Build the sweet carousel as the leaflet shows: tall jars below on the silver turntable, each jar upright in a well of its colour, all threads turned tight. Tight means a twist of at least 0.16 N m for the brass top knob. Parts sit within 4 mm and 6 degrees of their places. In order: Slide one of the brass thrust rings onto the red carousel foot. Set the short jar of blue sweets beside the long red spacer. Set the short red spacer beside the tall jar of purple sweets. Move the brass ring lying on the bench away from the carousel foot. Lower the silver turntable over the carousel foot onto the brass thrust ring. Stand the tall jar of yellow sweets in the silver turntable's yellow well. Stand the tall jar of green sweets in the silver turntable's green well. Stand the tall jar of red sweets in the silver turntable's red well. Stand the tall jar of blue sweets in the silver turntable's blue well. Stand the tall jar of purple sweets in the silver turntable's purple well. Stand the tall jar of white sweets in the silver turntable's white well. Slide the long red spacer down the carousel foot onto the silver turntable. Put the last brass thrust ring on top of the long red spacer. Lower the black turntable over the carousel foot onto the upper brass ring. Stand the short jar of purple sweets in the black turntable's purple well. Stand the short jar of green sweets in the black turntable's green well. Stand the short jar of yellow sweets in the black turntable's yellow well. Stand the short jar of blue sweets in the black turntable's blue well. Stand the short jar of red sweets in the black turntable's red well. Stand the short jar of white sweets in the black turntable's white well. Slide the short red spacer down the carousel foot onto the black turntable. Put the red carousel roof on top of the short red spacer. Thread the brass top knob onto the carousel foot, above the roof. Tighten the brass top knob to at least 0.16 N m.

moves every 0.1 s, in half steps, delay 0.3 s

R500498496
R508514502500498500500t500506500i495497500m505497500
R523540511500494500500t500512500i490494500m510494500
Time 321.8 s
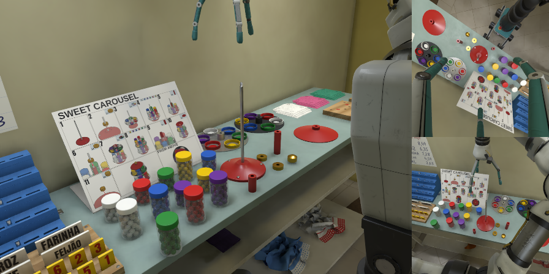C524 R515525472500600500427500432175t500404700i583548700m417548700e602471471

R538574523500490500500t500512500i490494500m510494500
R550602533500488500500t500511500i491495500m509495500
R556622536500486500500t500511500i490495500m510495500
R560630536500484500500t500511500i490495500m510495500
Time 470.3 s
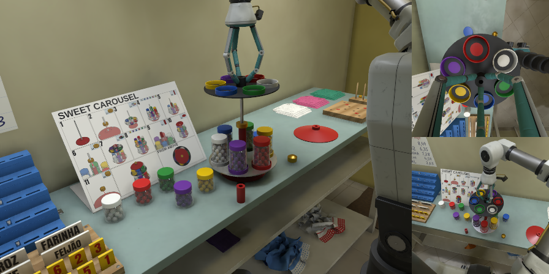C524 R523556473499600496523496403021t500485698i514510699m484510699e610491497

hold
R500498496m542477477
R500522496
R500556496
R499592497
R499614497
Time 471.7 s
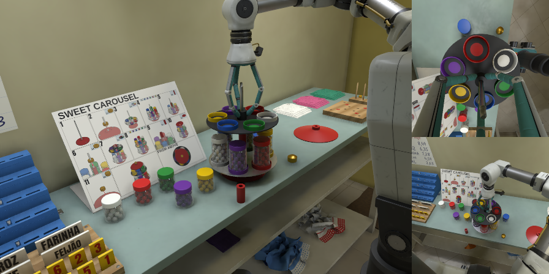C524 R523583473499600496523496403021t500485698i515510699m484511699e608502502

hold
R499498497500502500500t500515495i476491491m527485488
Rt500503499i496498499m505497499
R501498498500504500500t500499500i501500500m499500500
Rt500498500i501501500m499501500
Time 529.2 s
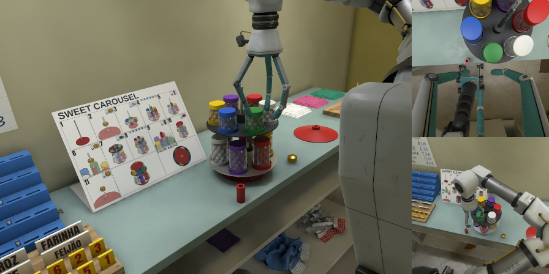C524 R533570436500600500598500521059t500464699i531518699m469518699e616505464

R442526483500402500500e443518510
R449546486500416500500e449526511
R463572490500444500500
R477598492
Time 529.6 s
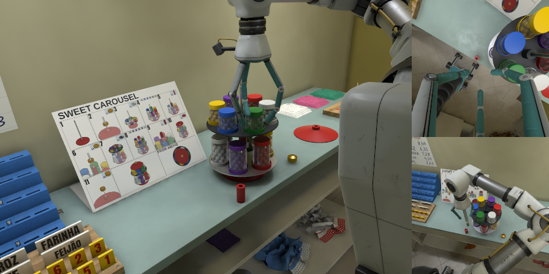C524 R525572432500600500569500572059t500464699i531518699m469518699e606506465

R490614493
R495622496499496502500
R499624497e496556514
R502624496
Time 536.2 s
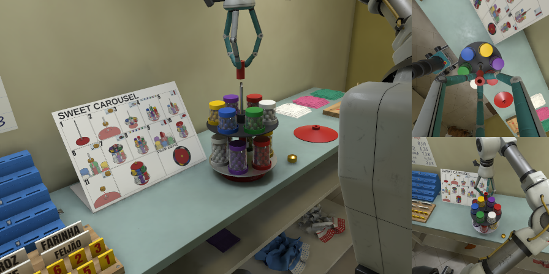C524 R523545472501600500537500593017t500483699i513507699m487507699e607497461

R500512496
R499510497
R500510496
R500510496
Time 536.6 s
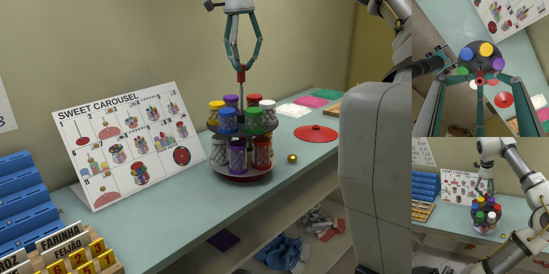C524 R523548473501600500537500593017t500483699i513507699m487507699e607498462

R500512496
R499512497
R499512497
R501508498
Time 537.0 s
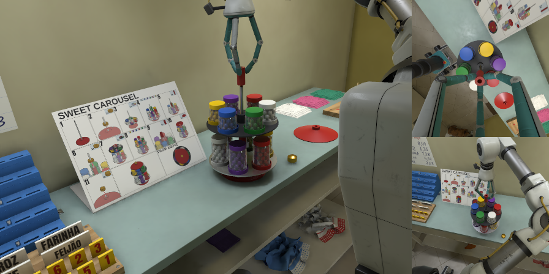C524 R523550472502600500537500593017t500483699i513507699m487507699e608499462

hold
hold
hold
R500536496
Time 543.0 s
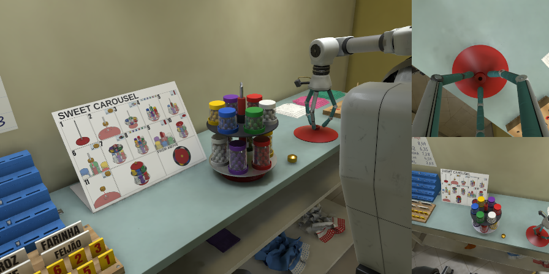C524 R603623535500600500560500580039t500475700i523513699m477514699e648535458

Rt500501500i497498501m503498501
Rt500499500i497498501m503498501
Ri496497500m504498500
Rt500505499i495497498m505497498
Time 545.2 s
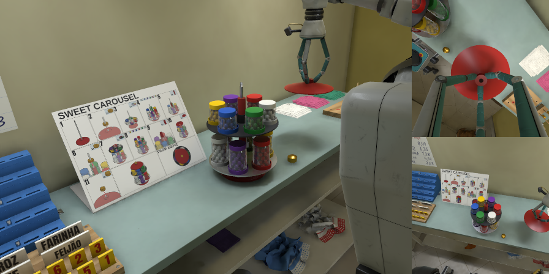C524 R587572522500600501560500580022t500484698i516509699m484509699e646521458

R392432409
R392432409t500519493i472485487m528487488
R392432409e437454509
R392432409e431450507
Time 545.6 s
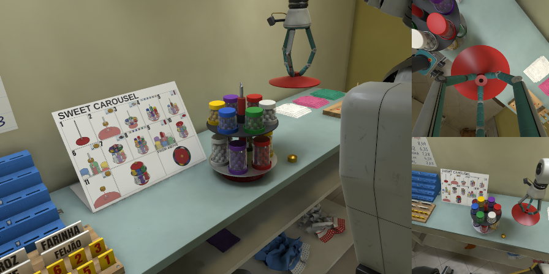C524 R570562509500600501560500580022t500484698i516509699m484509699e640515459

R392432409e426448504
R392434409e420448502
R391434410
R393436411
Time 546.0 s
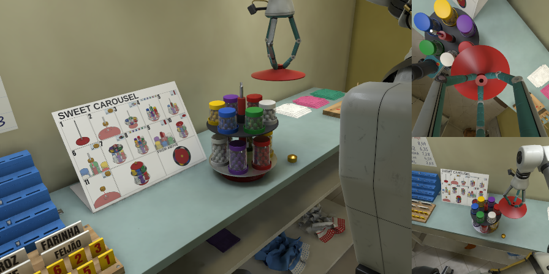C524 R553552495500600501560500580022t500484698i516510699m485510699e630507461

R396454413
R406480421
R432520442
R461548465e483512508
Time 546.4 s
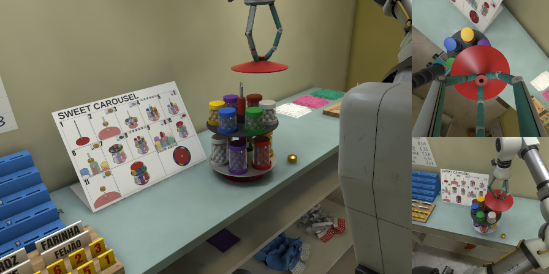C524 R536542482500600500560500580022t500484698i516510699m485510699e617499461

R485548485
R499530493t500518494i471485487m529487488
hold
hold
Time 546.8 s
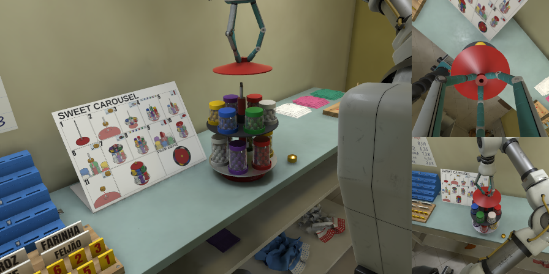C524 R523543472500600500560499580022t500484698i516510699m485510699e608496461

hold
R499498497
hold
hold
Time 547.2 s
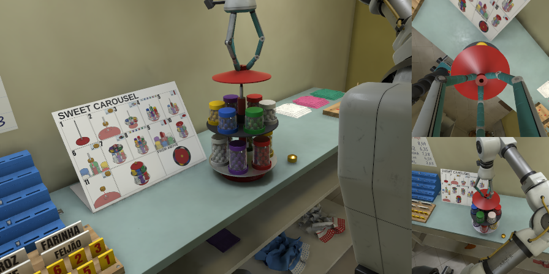C524 R523547471500600500560500580022t500484698i516510700m485510699e608497462

R500498496501500498500
R500504496503500497500
R498508495
R498510495505498498500m529488488
R498512495505498498500
R500512496505500498500
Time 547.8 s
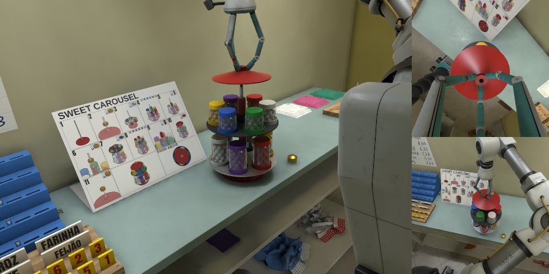C524 R523548472501600501560499580022t500484698i516510700m485510699e608498462

R500512496
R499510497
R499510497
R499510497
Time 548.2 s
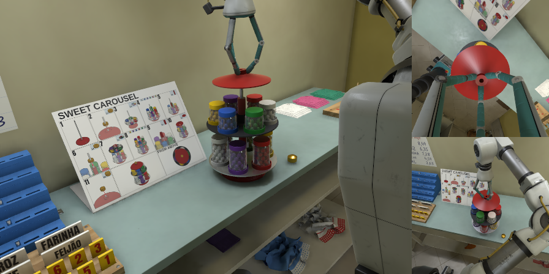C524 R523550472502600503559496580022t500485698i516510700m485510699e608498462

R500510496i470485486m529488487
R500510496
R502510496
R502510496
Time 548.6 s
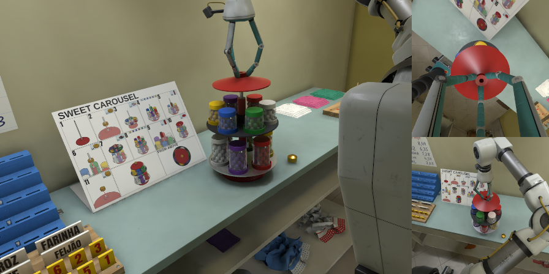C524 R523552472502600504560496580022t500485698i516510700m485510699e608498462

R499508497
hold
hold
Rt501517494i469486486
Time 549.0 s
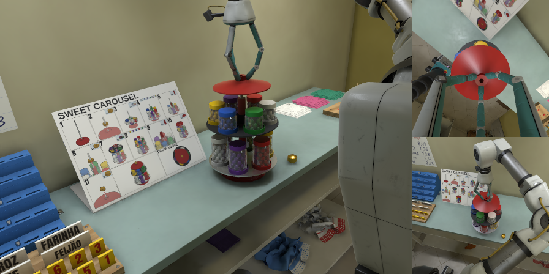C524 R523554472502600504560496580022t500485698i516510699m485511699e608499462

R502496496
hold
hold
hold
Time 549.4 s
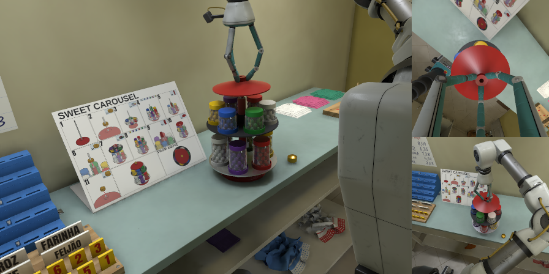C524 R523555472502600504560496580022t500485698i516510699m485511699e608500463

R500518496
R500538496
R500546496
R500538496t501516495
R500520496
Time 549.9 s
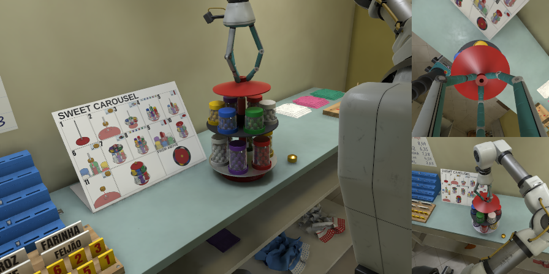C524 R523556472502600504560496580022t500485698i516510699m485511699e609500463

hold
hold
hold
hold
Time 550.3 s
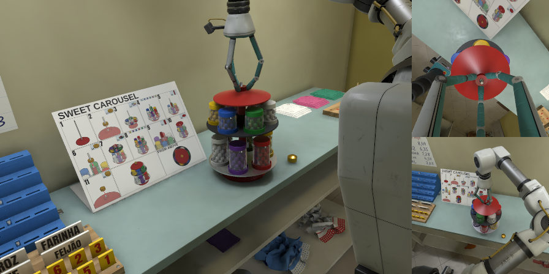C524 R523562472502600504560496580022t500485698i516510699m485510699e609503464

R499498497t500508498i484493494m515494495
R499498497500502500500t500499500i500500501m500500501
Ri501500500m499500500
Rt500498500i501501500m499501500
Rt500498500i501501499m499501499
R500494496500498500500t500498500i502501500m498501500
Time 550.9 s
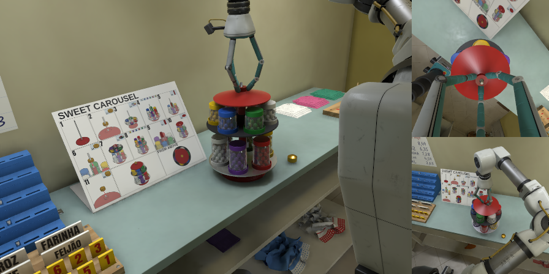C524 R523562472502600504560496580025t500483698i517511700m484511700e609503464

R504464495t500491501i507504500m493504500e505486493
R513438495502502501500t500487501i509505500m490505500e509476489
R539440491502528501500m491504500e534480487
R567464486499558502500t500494500m495501500e564496489
R596500485497584501500i501500500e592516490
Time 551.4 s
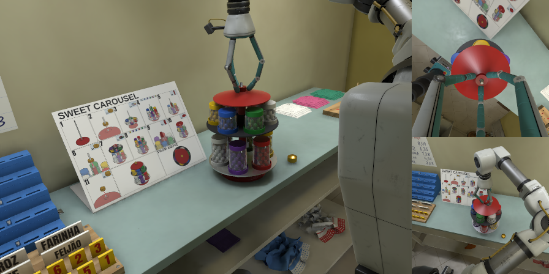C524 R523562472502600503560496580032t500479699i520513700m481513699e609503464

R614524485497596501500
R621536483497602501500
R621540483499604502500
R615540496499604502500
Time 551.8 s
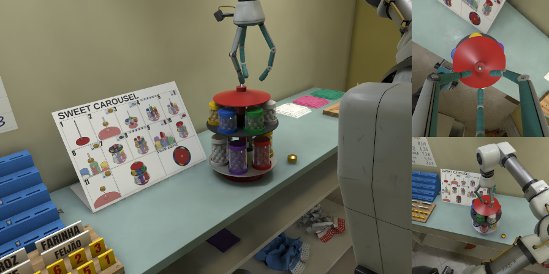C524 R531555470502600503577497564051t500468699i528517700m472516699e617501462

R607540515499604502500
R591540542499604502500e585552476
R575544564499602502500
R556558566499582502500
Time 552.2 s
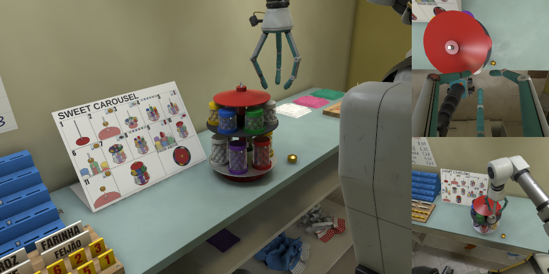C524 R550561469501600501599498514051t500468699i528516700m472516699e635508459

R539574556500560500500
R522594534500534500500
R510606517
R505614504
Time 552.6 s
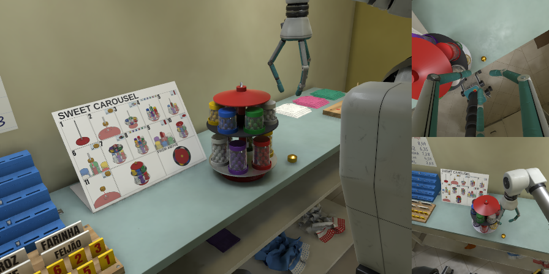C524 R563568477500600500592500461051t500468699i528516700m472516699e647516456

R501616498e514532498
R502618496
R500618496
R500618496
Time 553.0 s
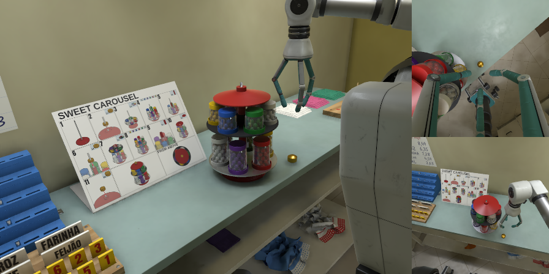C524 R566584482500600500585500448051t500468699i528516700m472516699e650522456

R499616497
R499608497
R501594498
R502562496
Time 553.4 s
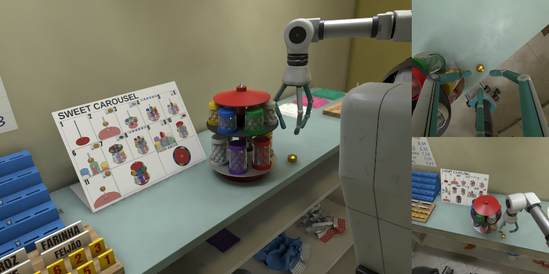C524 R566603482500600500585500447051t500468699i528516700m472516699e651527456

R502534496
hold
hold
hold
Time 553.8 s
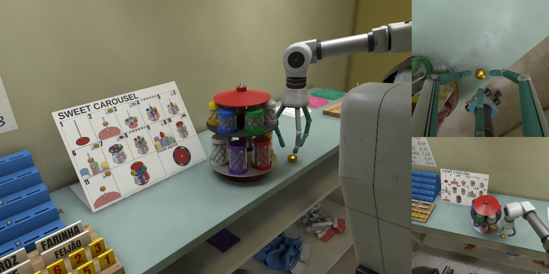C524 R566619482500600500585499448051t500468699i528516700m472516699e650530457

hold
R499512497t500502500i497498500m502499500
R499526497t500505500i495497500m504498500
R499536497
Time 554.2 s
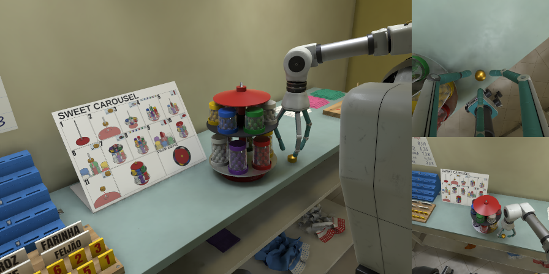C524 R566621482500600500585500448051t500468699i528516700m472516699e650531457

R499536497502500501500t500505500i495497500m504498500
R499524497t500504500i495497500m504498500
Rt500504500m504498500
Rt500504500i495497500m504498500
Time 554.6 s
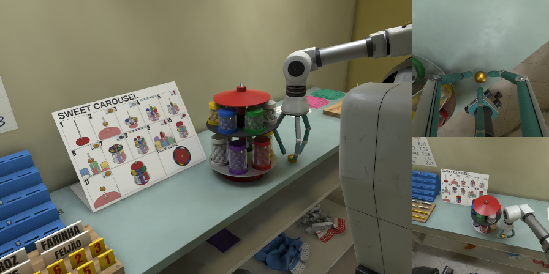C524 R566625482500600500585500448042t500473699i523514700m476514699e649531458

Rt500504500i496497500m504498500
R502498496t500504500i495497500m504498500
Rt500504500i500500499m500499500
Rt500503499i495497498m505497499
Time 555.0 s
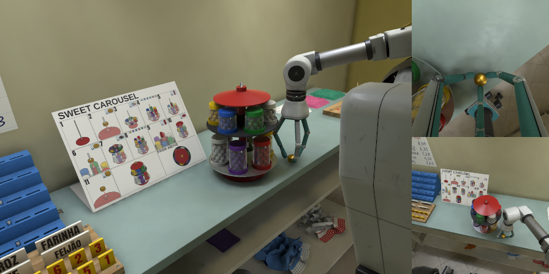C524 R566628482500600500585500448031t500478699i518511700m480512699e649532458

Rt500508497i488493495m511494496
R499498497t500513495i481489493m518490493
hold
hold
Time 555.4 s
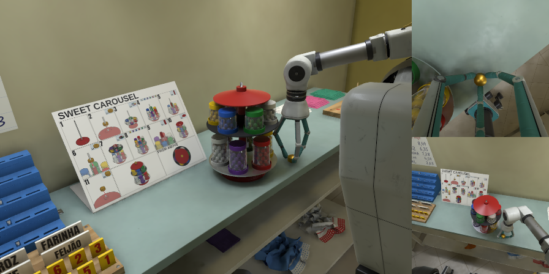C524 R566628482500600500585500448028t500480699i517510699m481511700e649532458

R498498499m517490494
hold
hold
hold
hold
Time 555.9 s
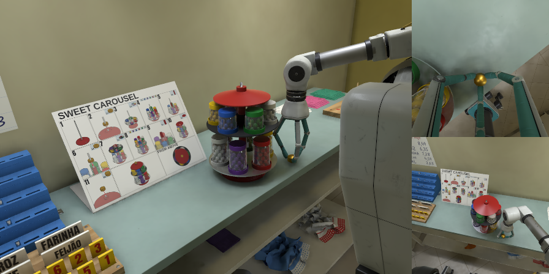C524 R566628482500600500585500448026t500481698i516509699m482511699e649532458

R501462498
R499424497
R499386497
R499364497
R492358508
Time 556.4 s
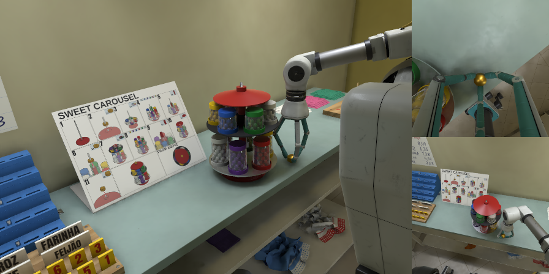C524 R566627482500600500585500448026t500481698i516509699m482511699e649532458

R486360522500494500500
R475378542501468498500
R466400557501438498500e452458520
R457422573499412497500e439456525
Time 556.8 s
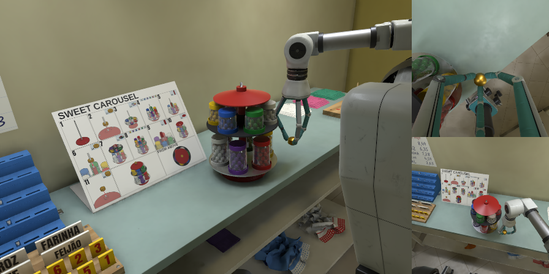C524 R566609482499600501585501448026t500481698i516509699m482511699e651530456

R451438587500400500500e426458529
R445446594500396500500
R443450591500394500500
R443448575502394501500
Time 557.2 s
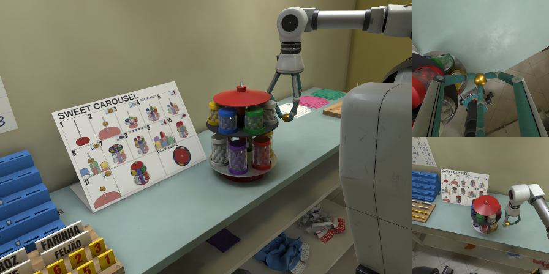C524 R561592490500600500596500471026t500481698i516509699m482511699e645523459

R444444558502394501500i482491494m518490494
R446438533502394501500
R447434512502394501500e441474509
R448428484502394501500e453468503
